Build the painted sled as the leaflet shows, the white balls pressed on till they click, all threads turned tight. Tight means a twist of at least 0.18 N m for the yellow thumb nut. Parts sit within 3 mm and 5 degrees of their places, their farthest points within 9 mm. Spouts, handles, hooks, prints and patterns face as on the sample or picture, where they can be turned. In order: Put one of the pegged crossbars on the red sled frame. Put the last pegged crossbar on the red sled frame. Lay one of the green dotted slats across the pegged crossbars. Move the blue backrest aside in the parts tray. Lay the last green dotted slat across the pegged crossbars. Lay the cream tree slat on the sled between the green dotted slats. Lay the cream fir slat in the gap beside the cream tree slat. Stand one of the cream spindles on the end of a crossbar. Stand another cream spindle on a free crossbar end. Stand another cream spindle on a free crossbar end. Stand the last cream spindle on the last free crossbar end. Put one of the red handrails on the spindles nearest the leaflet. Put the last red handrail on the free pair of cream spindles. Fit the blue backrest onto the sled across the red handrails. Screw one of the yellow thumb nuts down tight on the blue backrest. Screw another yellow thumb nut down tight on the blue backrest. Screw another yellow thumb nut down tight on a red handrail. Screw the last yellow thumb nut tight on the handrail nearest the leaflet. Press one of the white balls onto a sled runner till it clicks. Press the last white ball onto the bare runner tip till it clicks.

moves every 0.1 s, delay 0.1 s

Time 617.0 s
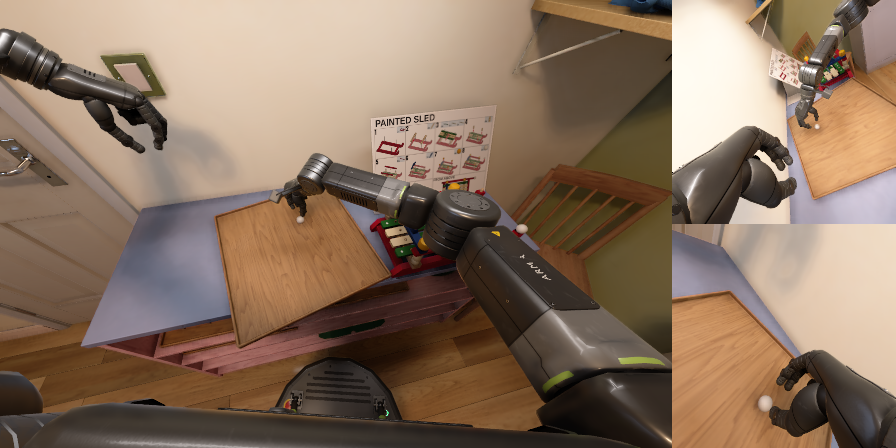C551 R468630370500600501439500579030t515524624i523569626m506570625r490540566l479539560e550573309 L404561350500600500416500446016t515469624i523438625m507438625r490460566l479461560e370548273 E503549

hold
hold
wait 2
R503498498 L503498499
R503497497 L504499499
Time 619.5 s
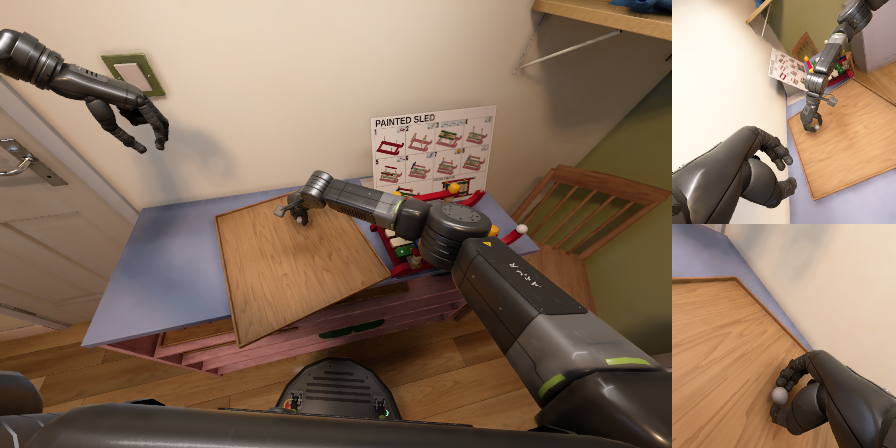C551 R468640369500600501439500579024t515527625i524566626m506566626r490540566l479539560e549579307 L404561350500600500416500446016t515469624i523438625m507438625r490460566l479461560e371548273 E503549

Rt500500499i500499500m500495500
R501498499m500495500
Rt500505499i500496499m500499499
Rt501511498i499494498m500498498r500501498l500500499
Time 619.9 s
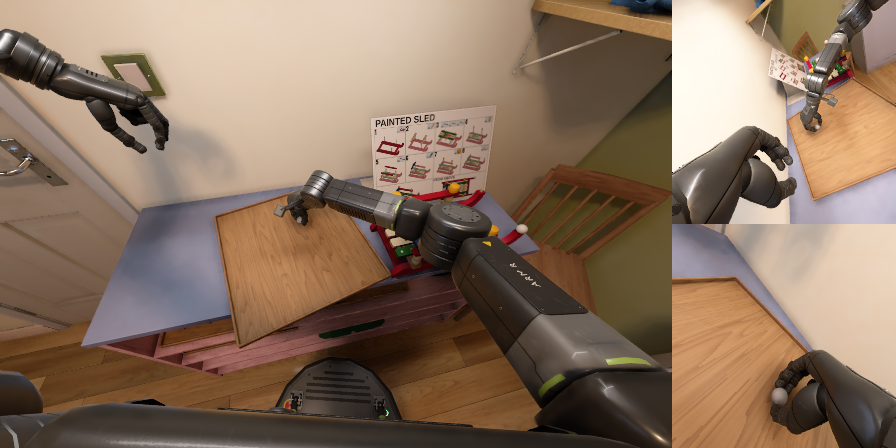C551 R468640369500600500439500579021t515527624i524564626m506562626r490540566l479539560e549579307 L404561350500600500416500446016t515469624i523438625m507438625r490460566l479461560e371548273 E503549

Rm500499499r500500497l500500497
Rt501511498m500497499l501500497
R501499499i499494499r500500497
R501500499m500496498r500500497l501501498
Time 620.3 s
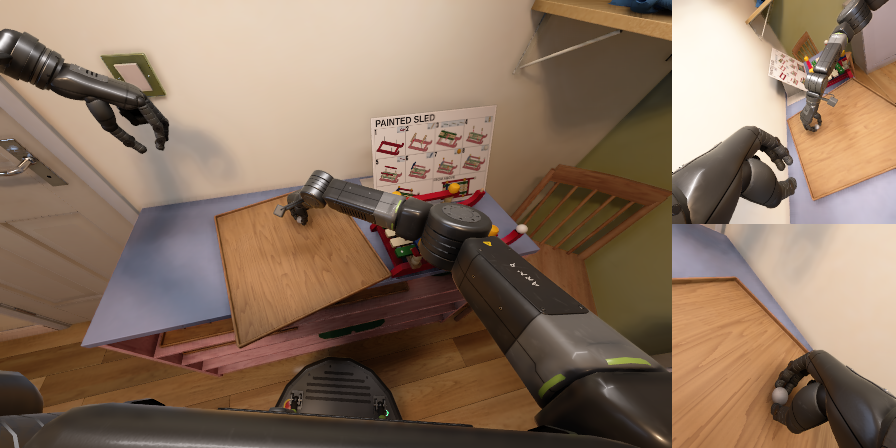C551 R468640369500600501439500579018t515529624i524563625m506562625r490540564l479539557e549579307 L404561350500600500416500446016t515469624i523438625m507438625r490460566l479461560e371548273 E503549

Rl500500498
Ri499493498r500500497l500500498
Rt501510497l500500498
Rr500500497l500501498
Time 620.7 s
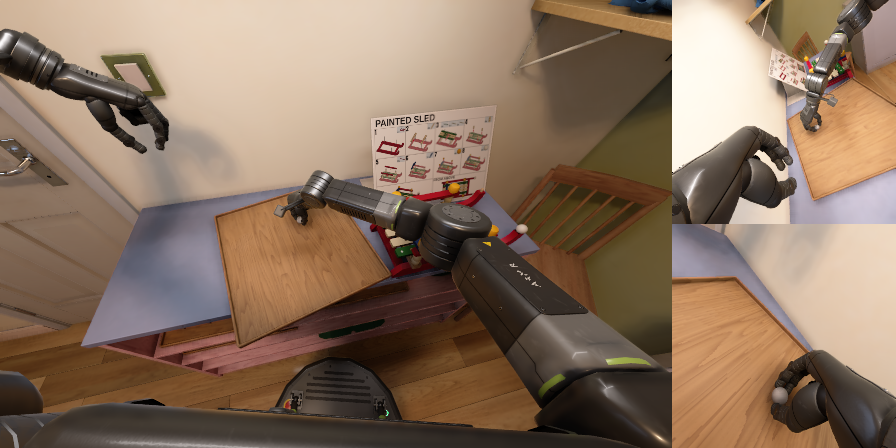C551 R468640369500600501439500579018t515530625i524563626m506562625r490540560l479539555e549579307 L404561350500600500416500446016t515469624i523438625m507438625r490460566l479461560e371548273 E503549

Rt501511497r500501497l500501498
Ri499493498l500501498
R501493499m500496499 L507500499
R501481499t501512497r499501499l500501499 L517503499
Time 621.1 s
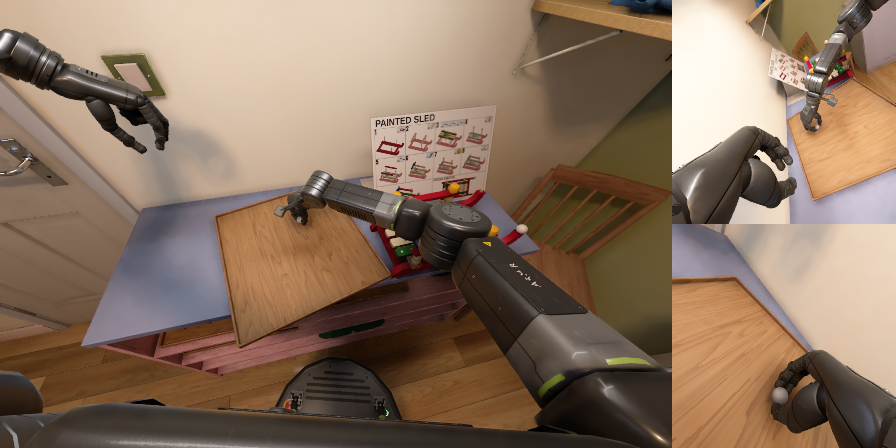C551 R468640369500600500439500579018t515530624i524563626m506562625r491541557l479541552e549579307 L404561350500600500416500446016t515469624i523438625m507438625r490460566l479461560e371548273 E503549

R503466499500501500500 L531506498
R507453500500502500500m500495498r499501499l500501499e511475508 L544509498500499500500
R517446501500505500500i499492498r500502499e519471508 L554511498500498500500e504501508
R531445502500508500500t502513497e528471506 L561514497500498500500
